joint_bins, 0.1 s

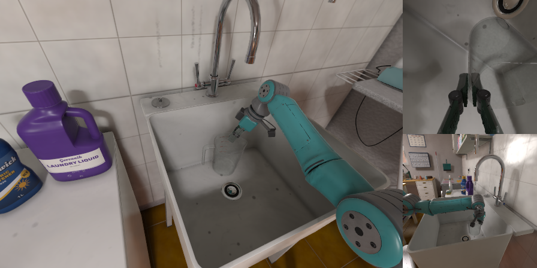R joints 42 37 60 21 -87 -57, 906 -436 726, 36 14 -92, -27 96 4, 5. Camera 705 86 1222, 41 -62 -67, -80 -60 6

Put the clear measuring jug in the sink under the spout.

128 131 115 128 137 125 1
